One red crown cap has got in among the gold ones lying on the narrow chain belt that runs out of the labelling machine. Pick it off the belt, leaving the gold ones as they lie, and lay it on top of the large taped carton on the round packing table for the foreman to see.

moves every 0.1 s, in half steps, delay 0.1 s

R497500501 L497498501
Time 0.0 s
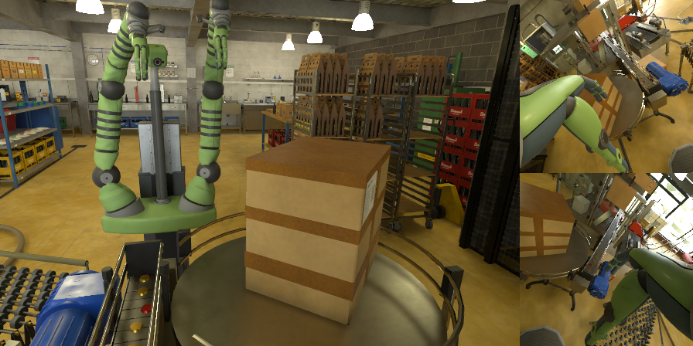C516 R396497548500600500523500403118t515472641i523610644m506610644e338510614 L462486566500600500477500597118t515527641i523390644m506390644e445509640

Lm500502500
Li497500500m499521499
Li494500500m498554481
Li493500500m500567457
Lm502549443
hold
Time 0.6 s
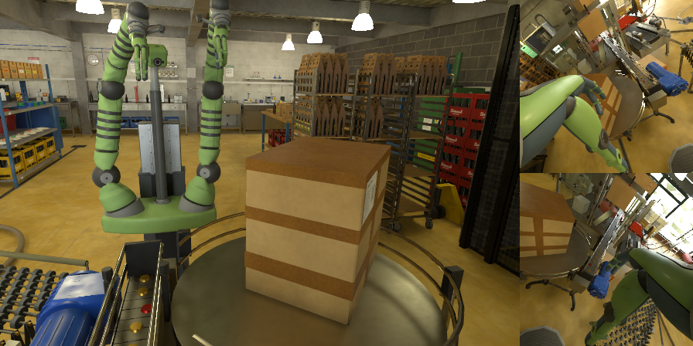C516 R396497548500600500523500403118t515472641i523610644m506610644e338510614 L462486566500600500477500597090t515528641i516390644m505455612e445509640

hold
Lm500501494
hold
hold
Le520502504
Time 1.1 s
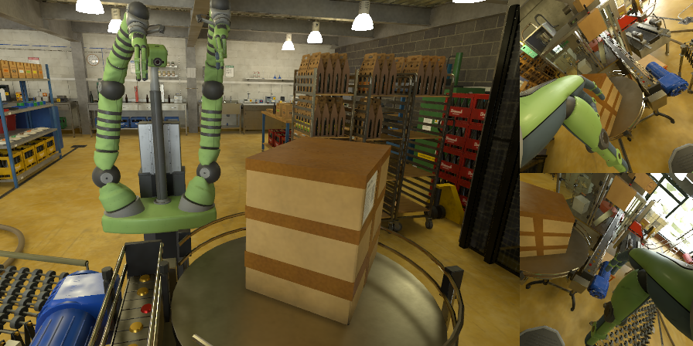C516 R396497548500600500523500403118t515472641i523610644m506610644e338510614 L462486566500600500477500597085t515528641i515390644m506466581e445509640

Le532504506
R499498502 L499500502e541504505
Le542504503
Le541506499
Le540506496
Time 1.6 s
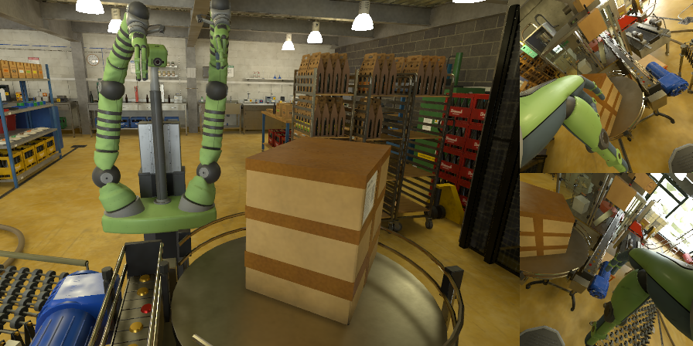C516 R396497548500600500523500403118t515472641i523610644m506610644e338510614 L462486566500600500477500597085t515528641i515390644m506466581e452510640

Le539506494
Le540506492
Le539506489
Le537508487
Le536508484
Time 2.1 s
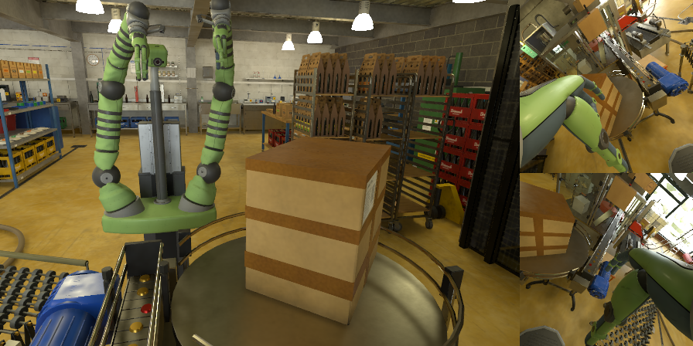C516 R397497548500600500523500403118t515472641i523610644m506610644e338510613 L462486566500600500477500597085t515528641i515390644m506466581e460511639

Le534508483
Le530506484
hold
hold
hold
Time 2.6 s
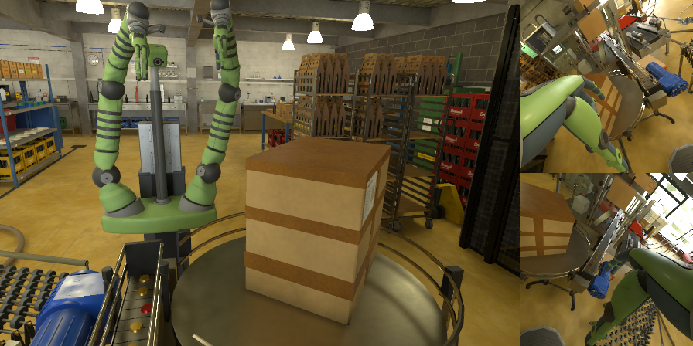C516 R397497548500600500523500403118t515472641i523610644m506610644e338510613 L462486566500600500477500597085t515528641i515390644m506466581e465512636

Le508502495
hold
hold
hold
hold
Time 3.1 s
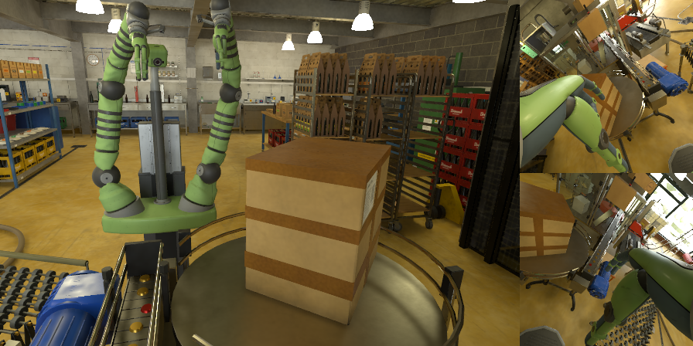C516 R397497548500600500523500403118t515472641i523610644m506610644e338510613 L462486566500600500477500597085t515528641i515390644m506466581e466512635

hold
hold
hold
hold
hold
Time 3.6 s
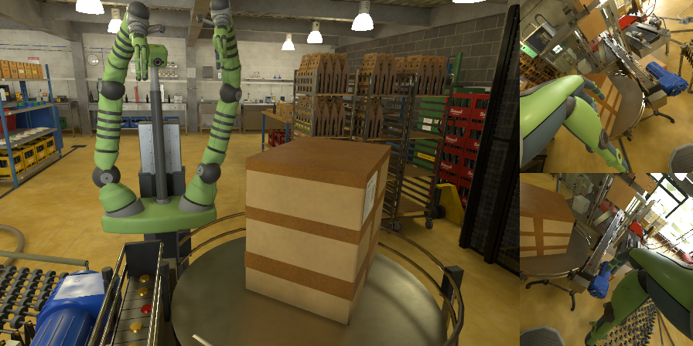C516 R397497548500600500523500403118t515472641i523610644m506610644e338510613 L462486566500600500477500597085t515528641i515390644m506466581e466512635

hold
hold
hold
hold
hold
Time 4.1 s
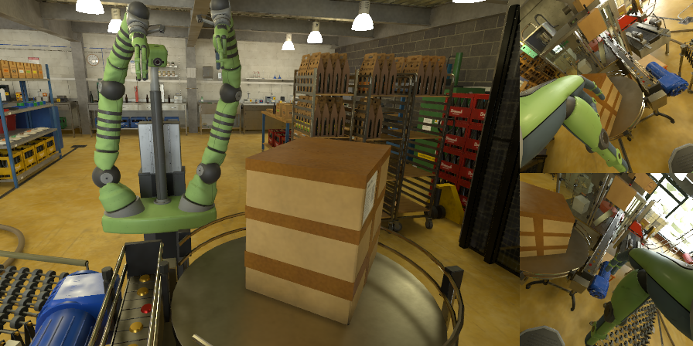C516 R397497548500600500523500403118t515472641i523610644m506610644e338510613 L462486566500600500477500597085t515528641i515390644m506466581e466512635

hold
hold
hold
L493514484t500499500i500501500e505500508
L488532465t500494502i500507500e511502517
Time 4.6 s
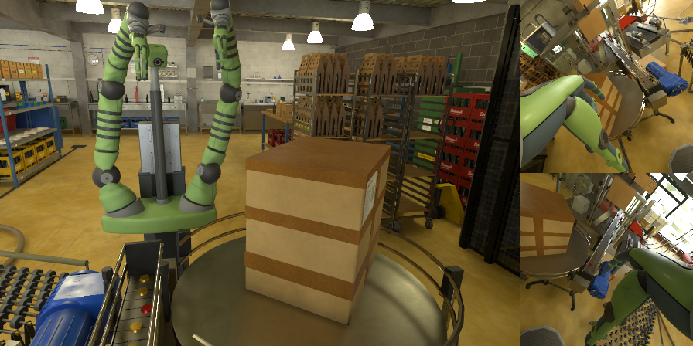C516 R397497548500600500523500403118t515472641i523610644m506610644e338510613 L462486566500600500477500597085t515528641i515390644m506466581e466512635

L478558436t500489502i500512500
L470586405499500497500t500489504i500512500
L464612377t500488500i500512500
L460634354t500491499i500512500
L459646340498500499500t500493498i500512500
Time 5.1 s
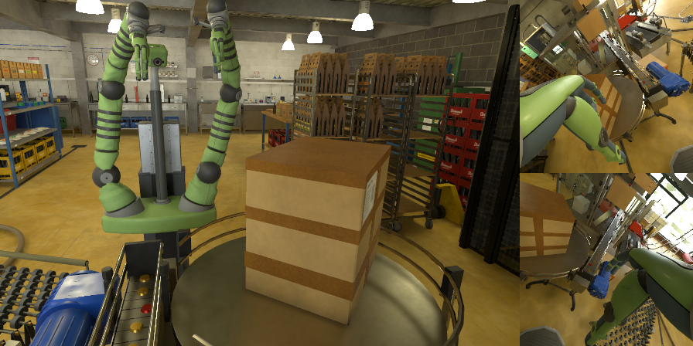C516 R396497548500600500523500403118t515472641i523610644m506610644e338510614 L459491559501600500477500597060t515512645i516407644m506466581e466513637

L457648340t500493500i500512500
L459632357498500499500i500512500
L464604383i500512500
L465594390497500497500t500494499i500505500
L465590392t500493501i500504500
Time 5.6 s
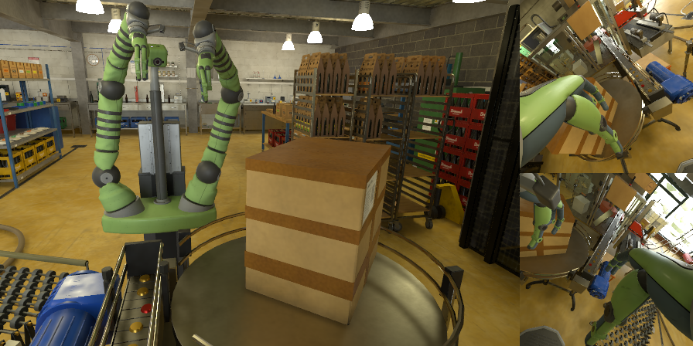C516 R397497548500600500523500403118t515472641i523610644m506610644e338510614 L451517530502600500477501597042t516503644i516426644m506466581e467513631

L465590392499502497500t499489502
L464590394499502497500t500498501i500503500
L464590394497500497500t500497501i500506499m500500496
L464590394497500497500t500497500i499500500m500501500
L466590394t499497500
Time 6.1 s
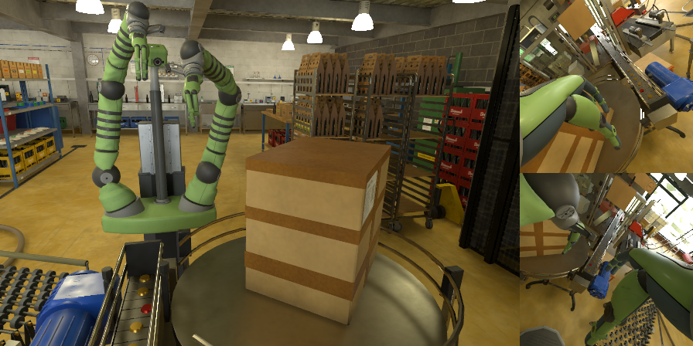C516 R396497548500600500523500403118t515472641i523610644m506610644e338510614 L445536507505600499478502597033t515497646i516432643m506466579e465514617

L466590394499500497500t500497500
L465590396499500497500t499496500i500499500
L465590396497502497500
L465590396t499499500i500501500
L467592397497500497500t499497500i500504499m500501498
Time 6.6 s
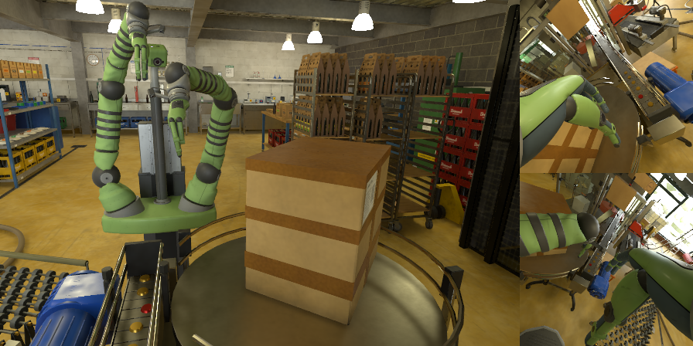C516 R396497548500600500523500403118t515472641i523610644m506610644e338510614 L438555485506600499478503598030t516493646i515429644m506466580e461518598

L467592397t499499500i500501500m500501501
L469594398499500497500t499495501i500502500m501501499
L471594399t499498500i500497500m501501502
L471596399i500498500
L472598401
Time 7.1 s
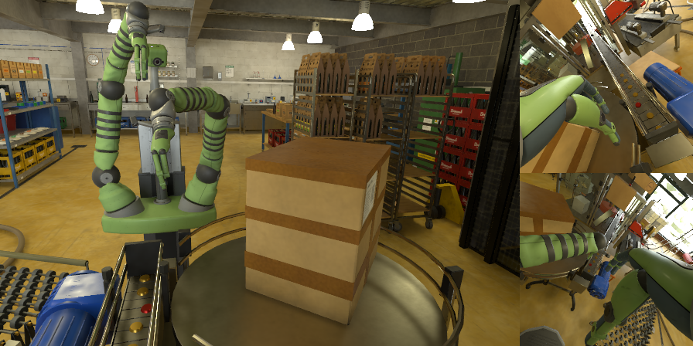C516 R396497548500600500523500403118t515472641i523610644m506610644e338510614 L432574464508600498478503598028t516491646i515430643m507466580e455528578

L474600402m500501501
L475602404
L479604406
L482608409
L487610418
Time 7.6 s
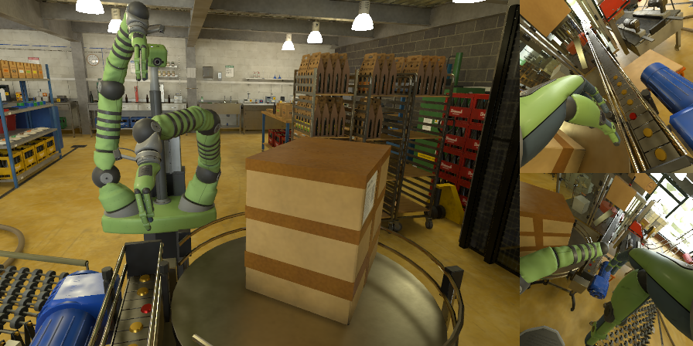C516 R396497548500600500523500403118t515472641i523610644m506610644e338510614 L427595444508600499478503598029t516491646i515429643m506465580e447543560

L492600432
L498582450
L501552470
L501526487
hold
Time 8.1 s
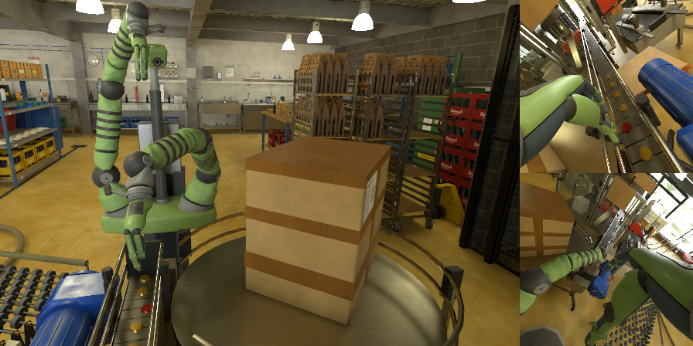C516 R396497548500600500523500403118t515472641i523610644m506610644e337510614 L425612432508600498478503598029t516491646i515429643m506465580e443555550

hold
hold
hold
hold
hold
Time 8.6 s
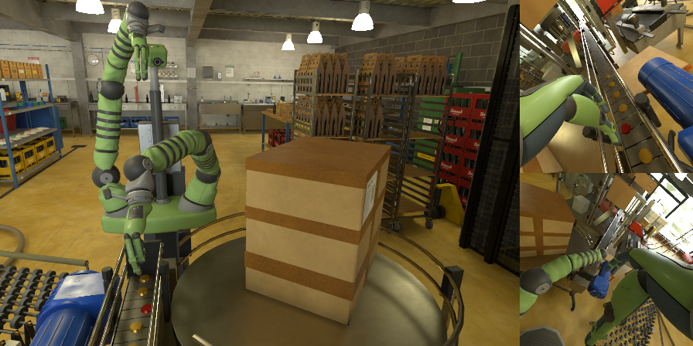C516 R396497548500600500523500403118t515472641i523610644m506610644e337510614 L425613431508600498478504598029t516491646i515429643m506465580e443555550

L500496504
hold
hold
hold
L500512500
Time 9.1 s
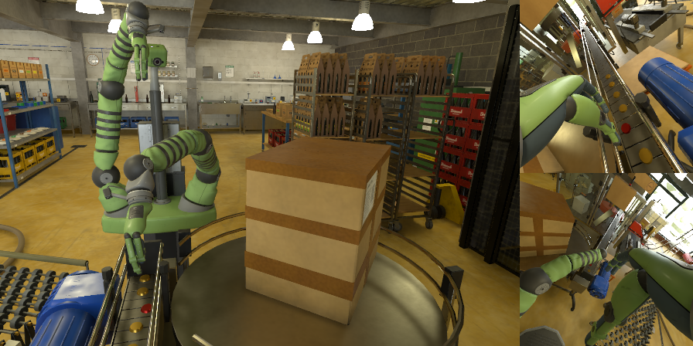C516 R396497548500600500523500403118t515472641i523610644m506610644e338510614 L425613432508600498478504598029t516491646i515429643m506465580e443555551

L503528499
L507552492
L512568485498500499500
L515584482
L515592482e509544478
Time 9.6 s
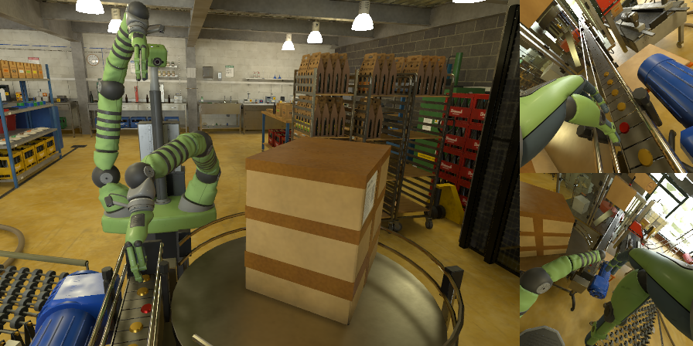C516 R396497548500600500523500403118t515472641i523610644m506610644e338510614 L427621430508600498478504597029t516491646i515429643m506465580e443559548

L511588487e508542479
L507580492e507536481
L503560497
L500544500
hold
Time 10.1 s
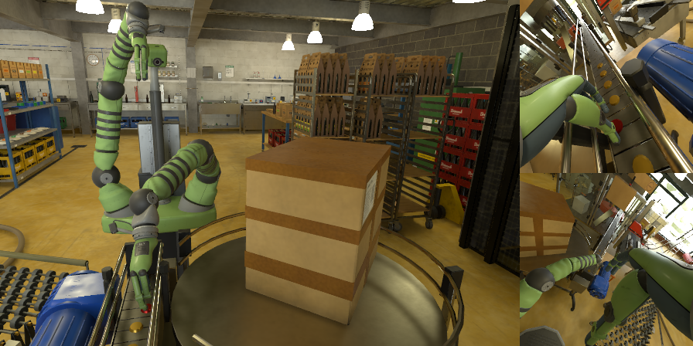C516 R396497548500600500523500403118t515472641i523610644m506610644e337509614 L429638427508600497478504597029t516491646i515429643m506465580e444565545

L501510503
hold
hold
L499498502t498498500
L497494501t498497500i500502500
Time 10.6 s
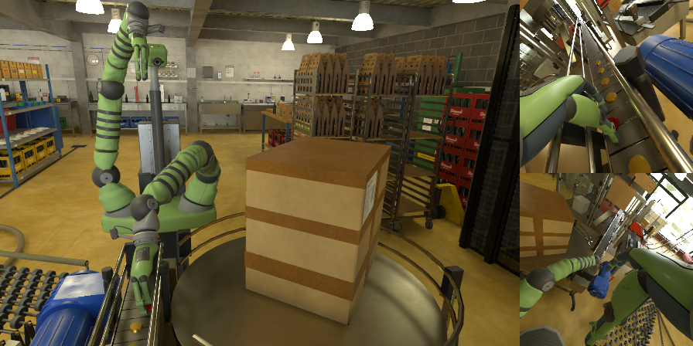C516 R396497548500600500523500403118t515472641i523610644m506610644e337509614 L429640427508600497478505597029t516491646i515429643m506465580e444565545

Lt499495500i501504500
L497494501i500504500
Lt499495500i500504500
Lt499498500i500501500
Lt499496500i501503499m500501498
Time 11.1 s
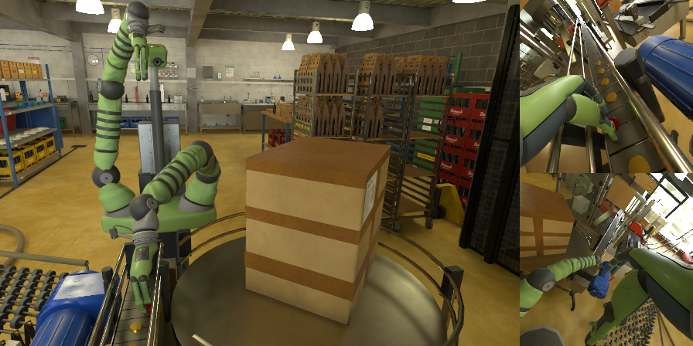C516 R396497548500600500523500403118t515472641i523610644m506610644e337509614 L428639427508600497478505597022t516487646i515434643m506465580e444565545

Lt498498500i500501500m500502501
Lt499498500i500501500m500502501
Lt499496500i500502500m500502498
Lm500501496
Lt499499500i500499500m500501501
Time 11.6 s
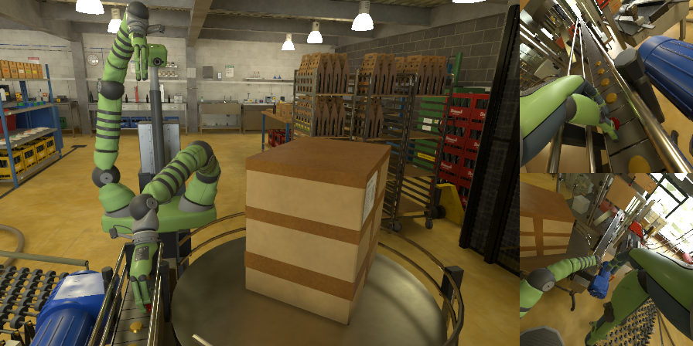C516 R396497548500600500523500403118t515472641i523610644m506610644e337509614 L428639427508600497478505597019t516485647i515436643m506465579e444565545

L499502502t499500500i500498501
L499506502t499497500i500501501
L499508502t499495500i500504500
Li500505500
Lt499495500i500505500
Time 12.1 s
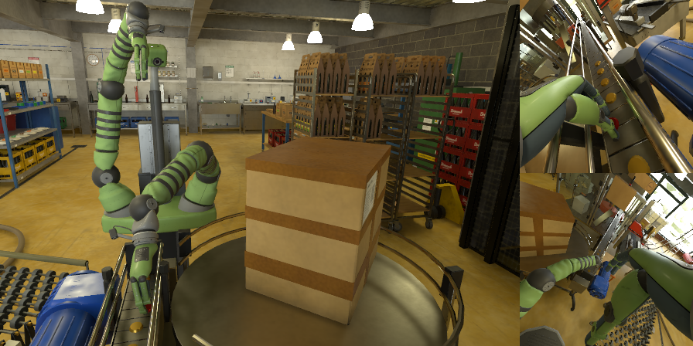C516 R396497548500600500523500403118t515472641i523610644m506610644e337509614 L428640427508600497478505597017t516483647i515438644m506465580e444566545

Lt499495500i500505500
Lt499495500i500501500
Lt499496500i500503498
Lt499493501i500506498m501501498
Lm501501496
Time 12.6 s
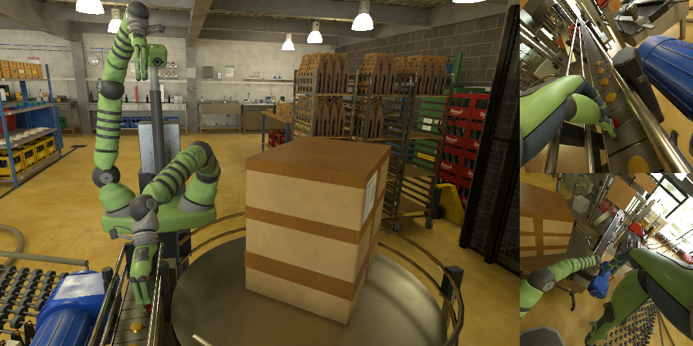C516 R396497548500600500523500403118t515472641i523610644m506610644e337509614 L428640427508600497478505598014t516482647i516442643m506465580e444566545

Lm501500496
Lt499493500i500504498m500500496
Lt499492500i500505498m500500496
Lt499491500i501506498m500500496
Lt499490501i501507498m500500496
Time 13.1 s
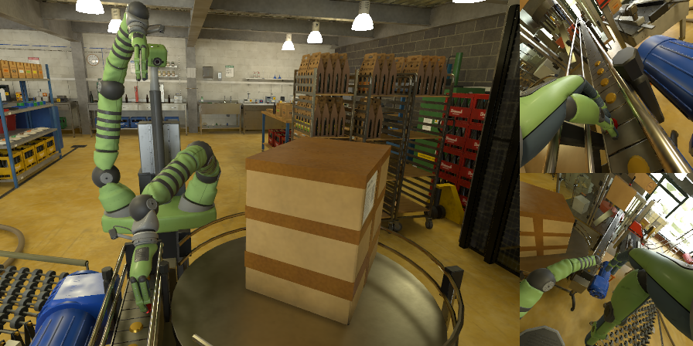C516 R396497548500600500523500403118t515472641i523610644m506610644e337509614 L428640427508600497478505598012t516481647i515444643m506465576e444566545

Lt500489500i501508497m500500496
L501502503498500499500
L500502504493500497500t500489500i501509497m501500496
L500502506488500498500
L497500507486500497500
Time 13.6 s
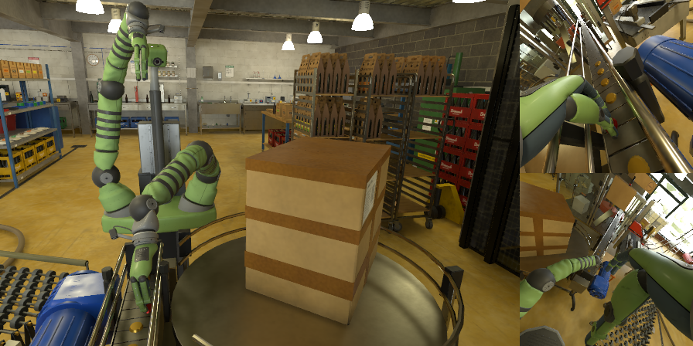C516 R396497548500600500523500403118t515472641i523610644m506610644e337509614 L428640427509599495478507597011t516480647i515443643m506464573e444564546

L500498506488500498500i501510497m500500496
L499492504
L499486504
L499480502t499489501i501512496m500499496
L499474502t499493500i501508497
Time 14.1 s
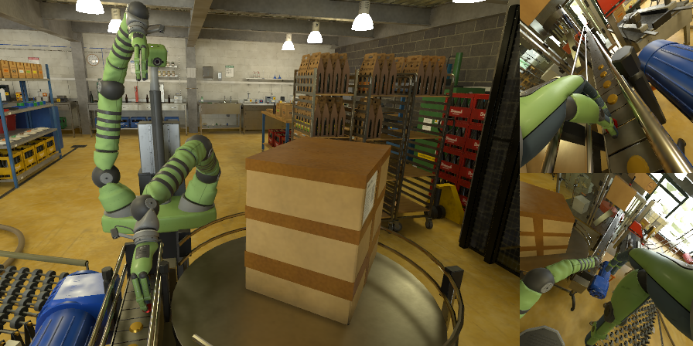C516 R396497548500600500523500403118t515472641i523610644m506610644e337510614 L428639427510599489478513597011t516479647i515443644m506464570e443560548

L499472502t498496500i500506498m501501497
L499474504m501502499
Lt499495500m500502501
Lm500501501
L499496502
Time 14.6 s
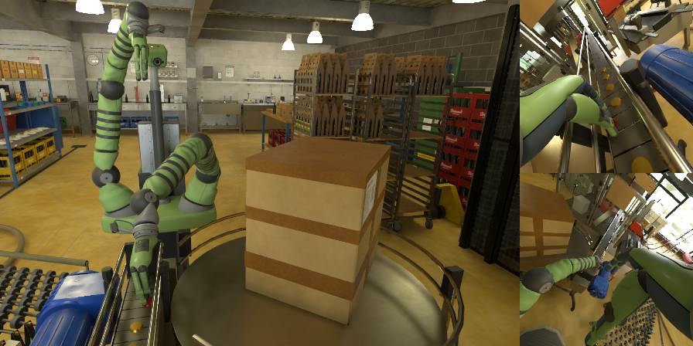C516 R396497548500600500523500403118t515472641i523610644m506610644e337509614 L428634428510599489478513597011t516480647i515444644m506464569e443559549

hold
Lt499494500i501503499
Lt499498500i500499502m500503511
Lt498496500i499500502
Lt498496499i499501501
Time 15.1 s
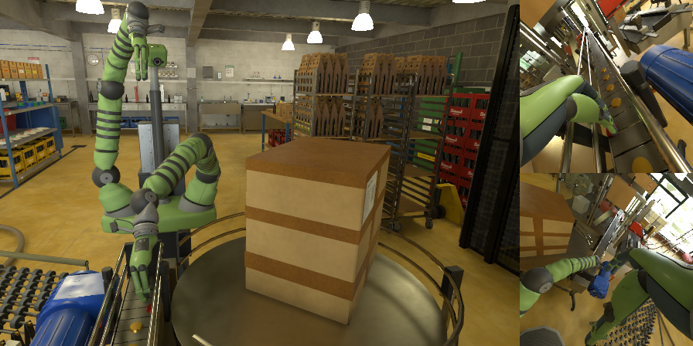C516 R396497548500600500523500403118t515472641i523610644m506610644e337509614 L428634427510599489478513597003t517475647i516448643m506466574e443559549

Li500505500
Lt499496499i500505500m500500503
Lt499495499i500505500
Lt499500500i500496500
L504498501501500498500t498507500i500489500
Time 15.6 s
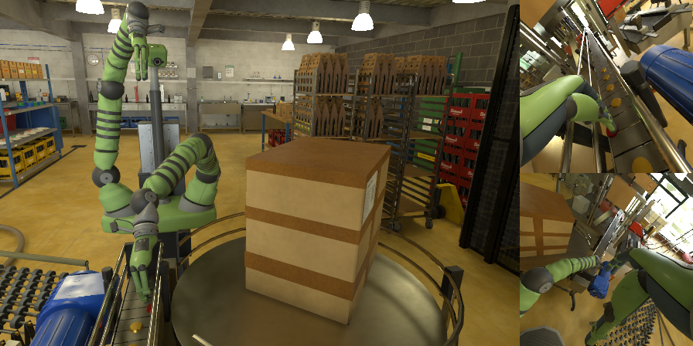C516 R396497548500600500523500403118t515472641i523610644m506610644e337509614 L428634427510599489478513597000t517468646i515453644m506466579e443559549

L506498500504500495500t498513501i500484500
L511498500511500489500t499517499i500482500m500500502
L513500499516500487500
L514500501516498487500
L514500501513498488500t499504499i500501500
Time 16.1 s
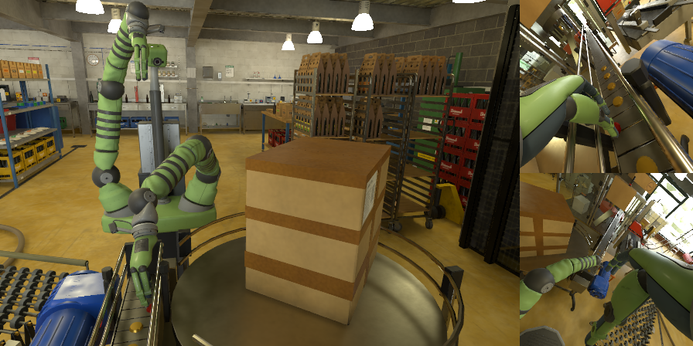C516 R396497548500600500523500403118t515472641i523610644m506610644e337509614 L430634427515599495479508597018t517483647i515431644m506468581e442563546

Lt499508498i500497500
hold
hold
hold
hold
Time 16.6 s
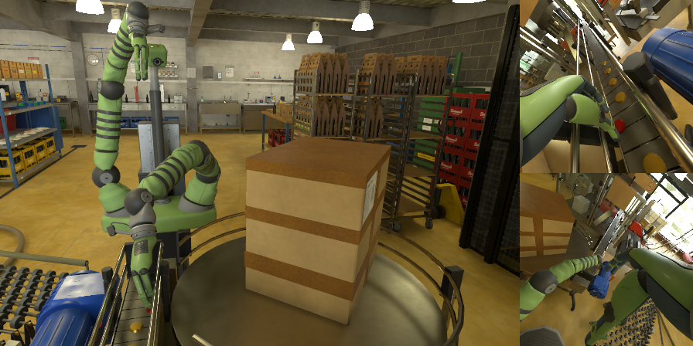C516 R396497548500600500523500403118t515472641i523610644m506610644e337509614 L432634428520598499478505598022t517485647i515428644m506467582e441565545

hold
hold
hold
hold
hold
